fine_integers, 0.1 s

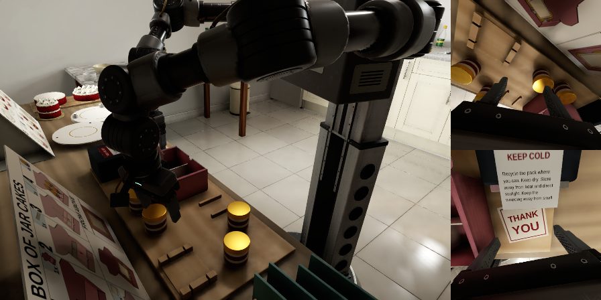R 551 -219 72, 0 0 -100, 47 -88 0, 110. L 583 208 120, -18 -19 -96, 64 -77 3, 73. Base. Camera 626 727 528, -31 -83 -46, -94 34 1
55101,-21851,7198,30454,7566,-16,11000,58344,20785,12038,28222,10175,-3593,7348,0,0,0

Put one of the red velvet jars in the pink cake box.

55078,-21850,7192,30459,7571,-23,11000,61597,16315,12187,27255,11693,-4697,7348,0,-1,3
